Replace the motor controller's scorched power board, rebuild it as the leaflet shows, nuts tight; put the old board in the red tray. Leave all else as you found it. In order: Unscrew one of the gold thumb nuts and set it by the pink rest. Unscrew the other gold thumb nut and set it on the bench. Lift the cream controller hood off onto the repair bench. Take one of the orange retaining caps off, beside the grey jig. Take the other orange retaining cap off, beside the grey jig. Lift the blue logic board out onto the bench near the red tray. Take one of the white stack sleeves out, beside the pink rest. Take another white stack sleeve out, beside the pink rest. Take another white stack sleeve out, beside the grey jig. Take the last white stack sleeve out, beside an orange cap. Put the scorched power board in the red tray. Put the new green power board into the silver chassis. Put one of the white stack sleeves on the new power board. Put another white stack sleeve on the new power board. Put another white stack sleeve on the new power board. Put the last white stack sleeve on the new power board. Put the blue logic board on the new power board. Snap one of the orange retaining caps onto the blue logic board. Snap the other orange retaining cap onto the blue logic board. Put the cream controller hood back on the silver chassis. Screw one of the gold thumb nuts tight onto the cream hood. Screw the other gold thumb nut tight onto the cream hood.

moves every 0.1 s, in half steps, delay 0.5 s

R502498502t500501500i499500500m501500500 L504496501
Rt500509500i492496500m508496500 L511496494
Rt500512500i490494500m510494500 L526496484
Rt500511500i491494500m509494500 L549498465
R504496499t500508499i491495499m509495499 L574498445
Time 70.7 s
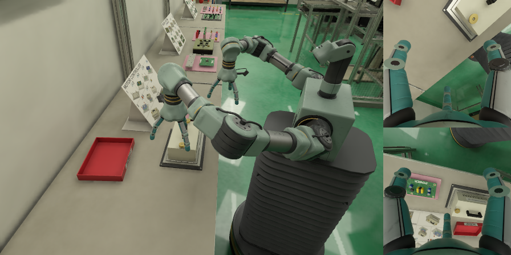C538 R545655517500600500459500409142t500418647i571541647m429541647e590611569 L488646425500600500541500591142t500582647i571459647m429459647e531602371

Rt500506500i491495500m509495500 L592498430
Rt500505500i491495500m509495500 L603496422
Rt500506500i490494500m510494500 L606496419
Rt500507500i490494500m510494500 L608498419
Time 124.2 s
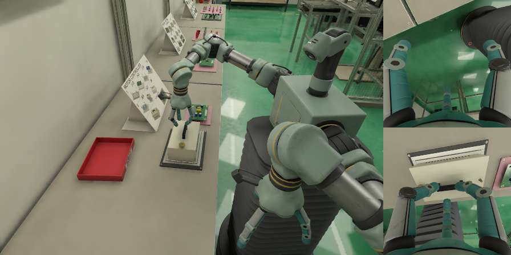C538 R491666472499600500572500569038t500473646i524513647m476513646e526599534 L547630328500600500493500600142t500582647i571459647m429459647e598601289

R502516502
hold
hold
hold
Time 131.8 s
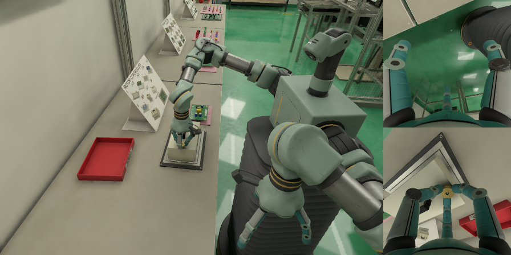C538 R493681454500600500406500466020t500482646i516509646m485509646e517598515 L547630328500600500493500600142t500582647i571459647m429459647e598601289

R502496502500512500500t500497500i503502500m498501500
R502498502500548502500t500497500i503502500m497502500
R502498502500590502500t500494500i504503500m495503500
R502498502498624500500m495503500
R502498502498636500500
R503498504498640500500
R503498504500640500500
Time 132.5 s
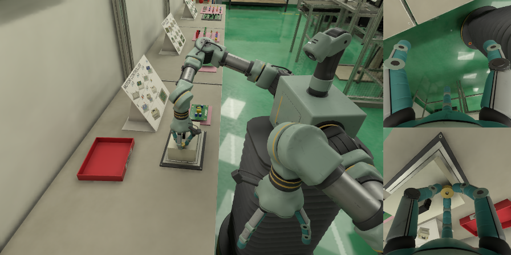C538 R493681454500600500405500469026t500479646i519510646m482510646e517598515 L547630328500600500493500600142t500582647i571459647m429459647e598601289

R503498504500640500500
R502498502500640500500i501501501m499500501
R502498502500640500500
R502498502500642500500e498512502
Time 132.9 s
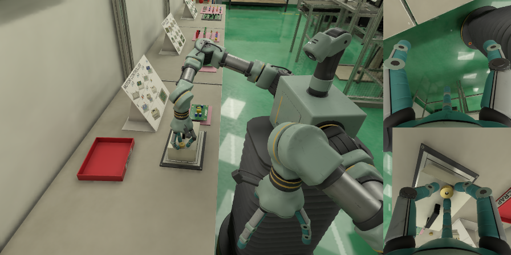C538 R493681453500600500404500528036t500473646i523513646m478513646e517600516 L547630328500600500493500600142t500582647i571459647m429459647e598601289

R502498502500642500500
R502498502500640502500
R502498502500640502500
R502498502500640502500
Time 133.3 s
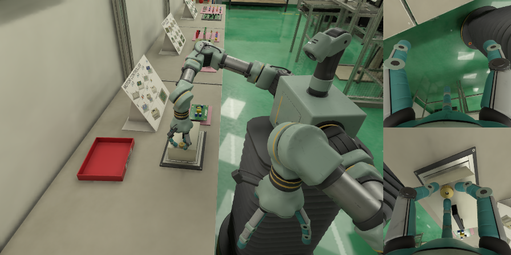C538 R493681453500600500454500589037t500473646i523513646m477513646e517603517 L547630328500600500493500600142t500582647i571459647m429459647e598601289

R503498504498642500500
R503498504498640500500
R503498504500640500500
R502498502500640500500
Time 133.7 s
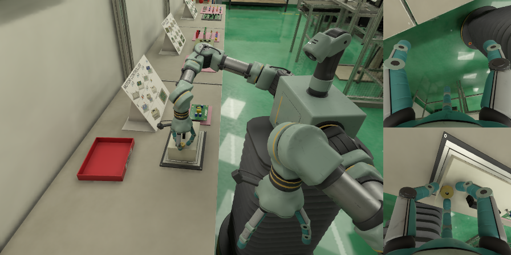C538 R493681453500600500534500594038t500473646i524514647m476513647e517605518 L547630328500600500493500600142t500582647i571459647m429459647e598601289

R502498502500642500500
R502498502500642500500
R502498502500640500500
R502498502500640500500
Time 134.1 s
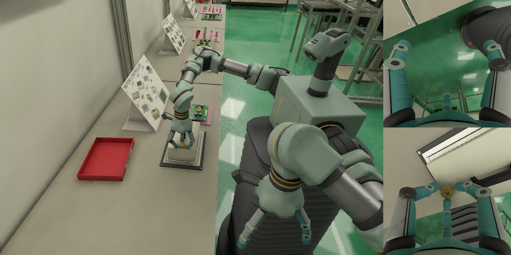C538 R493681453500600500592500539038t500473646i523513647m476513647e517609519 L547630328500600500493500600142t500582647i571459647m429459647e598601289

R502498502500640500500
R500498502500640500500
R500498502500640502500
R502498502500634502500
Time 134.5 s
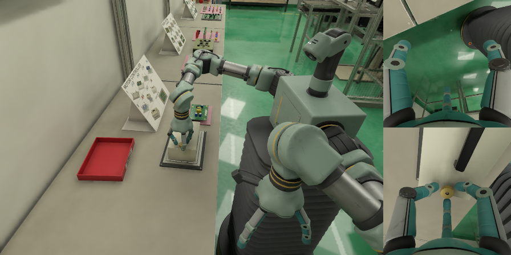C538 R493681454500600500591500460038t500473646i524514647m476513647e516613520 L547630328500600500493500600142t500582647i571459647m429459647e598601289

R502498502498596502500
R502498502498552500500
hold
hold
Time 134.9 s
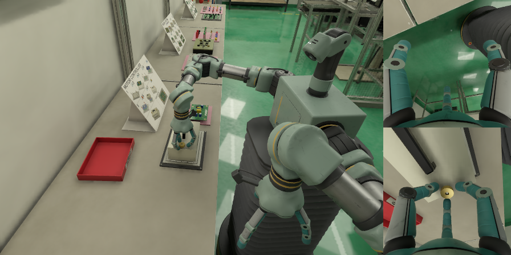C538 R493681453500600500533500406038t500473646i524514647m476513647e516618520 L547630328500600500493500600142t500582647i571459647m429459647e598601289

hold
Rt500504501i496498500m505498500
Rt500510501i495497500m505497500
Rt500505500i495497500m505497500
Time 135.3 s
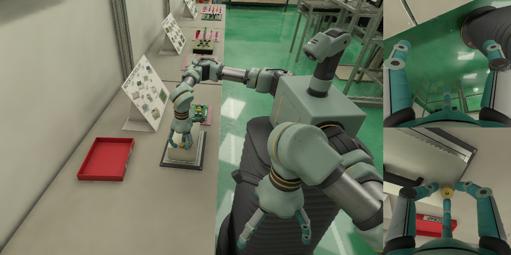C538 R493681453500600500473500404038t500473646i524514647m476513647e516622520 L547630328500600500493500600142t500582647i571459647m429459647e598601289

Rt500505499i495497499m505497499
Rt500504498
Rt500511495i489494494m511493494
Rt500519491i479488487m521488487
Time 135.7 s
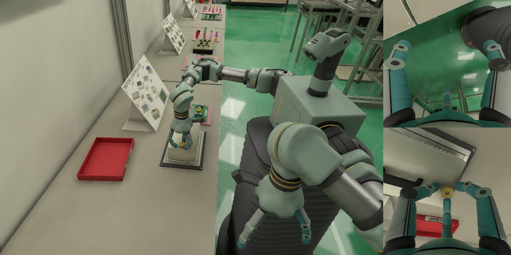C538 R493681453500600500471500404034t500475647i522513647m479513647e516622520 L547630328500600500493500600142t500582647i571459647m429459647e598601289

Rt500524487i473484481m527485481
R502496502500492500500i474485482m526485482
R502496502500454500500
R502494502500410500500
R502494502500376500500
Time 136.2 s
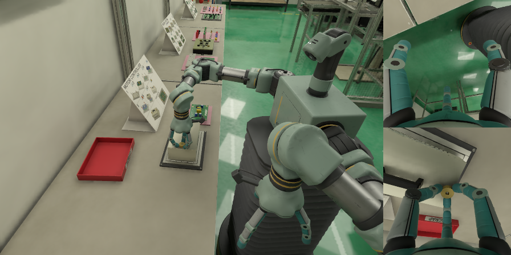C538 R493681453500600500471500404022t500481646i517510646m484509646e516622520 L547630328500600500493500600142t500582647i571459647m429459647e598601289

R502494502500362500500
R502496502500360500500
R502496502500360500500
R502496502500360500500
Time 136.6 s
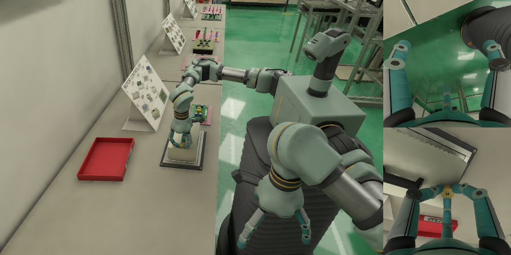C538 R493681454500600500478500403020t500483646i516510645m485509645e516622520 L547630328500600500493500600142t500582647i571459647m429459647e598601289

R504496501500358500500
R502496502500358500500
R503496504500358500500i476483483m526486482
R503496504500360500500
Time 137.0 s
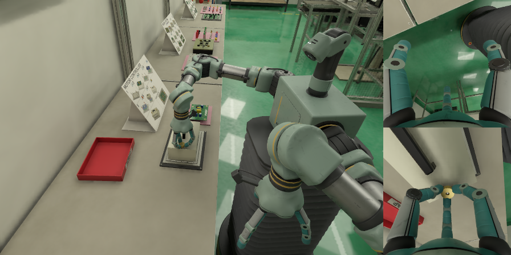C538 R493681454500600500550500413020t500483646i516510645m484509645e516617520 L547630328500600500493500600142t500582647i571459647m429459647e598601289

R503496504500360500500
R503496504500360500500
R503496504500358500500
R503496504500358500500
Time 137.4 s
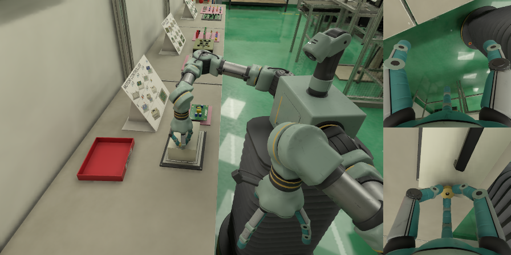C538 R493681453500600500597500477020t500483646i515510645m484509645e516612519 L547630328500600500493500600142t500582647i571459647m429459647e598601289

R503496504500358500500
R503496504500360500500
R501496504500360500500
R501496504500360500500
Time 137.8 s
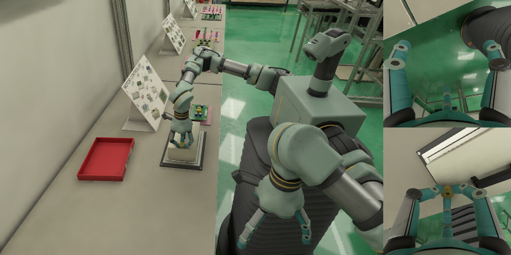C538 R493681453500600500583500556020t500483646i516510645m484509645e516608519 L547630328500600500493500600142t500582647i571459647m429459647e598601289

R501496504500358500500
R501496504500358500500
R501496504500358500500
R500496502500358500500
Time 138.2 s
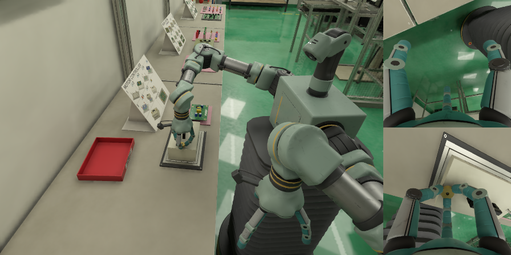C538 R493681453500600500516500599020t500483646i516510645m485509645e517605518 L547630328500600500493500600142t500582647i571459647m429459647e598601289

R500496502500360500500
R500496502500360502500
R500496502500366500500
R500496502500404500500
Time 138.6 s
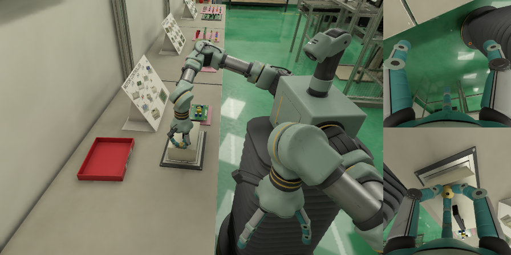C538 R493681453500600500438500579020t500483646i516510645m485509645e517602517 L547630328500600500493500600142t500582647i571459647m429459647e598601289

R500496502500448500500
hold
hold
hold
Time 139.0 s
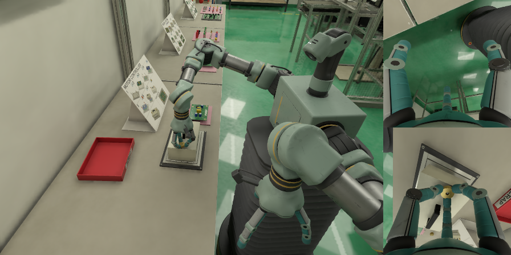C538 R493681453500600500400500509020t500483646i516510645m485509645e517599516 L547630328500600500493500600142t500582647i571459647m429459647e598601289

Rt500518491i481488488m520489488
R502496502500502500500t500506498i493496497m507496497
Rt500499500i501500500m499500500
R502496502500512500500t500498500i502501500m498501500
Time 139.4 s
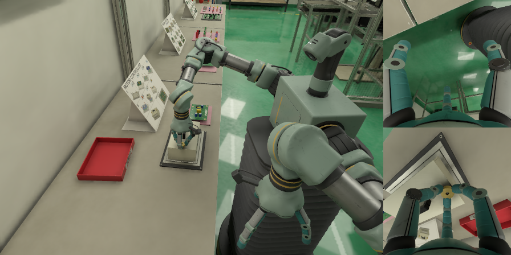C538 R493681454500600500406500467020t500483646i516509645m485509645e518598515 L547630328500600500493500600142t500582647i571459647m429459647e598601289

R502496502498548500500t500497500i502501500m498502500
R502496502498592500500t500497500i503502500m497502500
R502498502500624500500t500494499i505503500m495503500
R502498502500636500500
R503498504500640500500t500496500i503501501
R503498504500640500500
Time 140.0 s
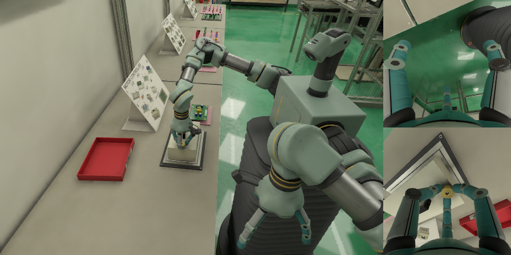C538 R493681454500600500405500468024t500480647i518510646m483510646e518598515 L547630328500600500493500600142t500582647i571459647m429459647e598601289

R503498504500640500500
R502498502500640502500e496514499
R502498502500640502500m499500501
R502498502500642500500
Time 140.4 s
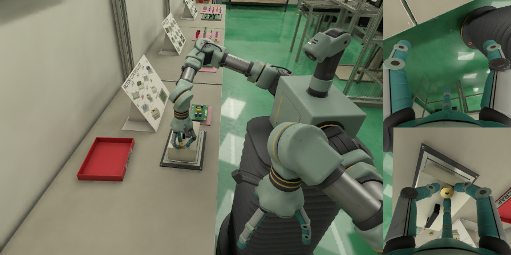C538 R493681453500600500404500528035t500475646i522513646m479513646e517600516 L547630328500600500493500600142t500582647i571459647m429459647e598601289

R502498502500642500500
R502498502500642500500
R502498502500640500500
R502498502500640500500
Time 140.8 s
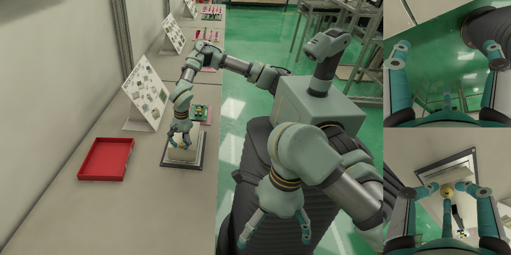C538 R493681454500600500454500589038t500473646i524513647m477513646e517602517 L547630328500600500493500600142t500582647i571459647m429459647e598601289

R503498504500640502500
R503498504500640502500
R502498502500640502500
R502498502498640500500i500501500
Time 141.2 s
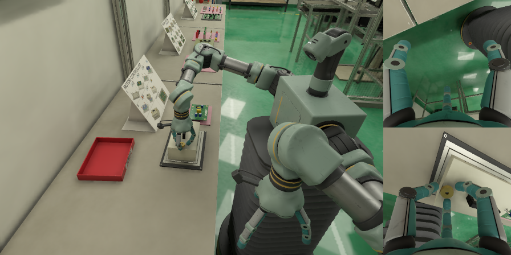C538 R493681453500600500534500594038t500473646i524513647m476513647e517605518 L547630328500600500493500600142t500582647i571459647m429459647e598601289

R502498502498640500500e498520502
R502498502500642500500
R502498502500640500500
R502498502500640500500
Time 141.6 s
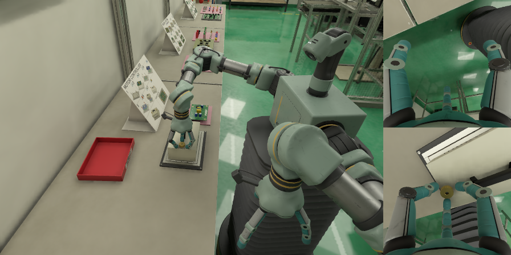C538 R493681453500600500592500540038t500473646i523513647m476513647e516609519 L547630328500600500493500600142t500582647i571459647m429459647e598601289

R502498502500640500500
R502498502500642500500
R502498502500642500500
R501498504500634500500
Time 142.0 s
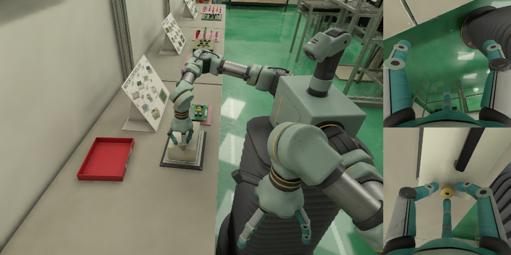C538 R493681454500600500592500460038t500473646i523514647m476513647e516612520 L547630328500600500493500600142t500582647i571459647m429459647e598601289

R503498504500594500500
R503498504500550500500
R502498502
hold
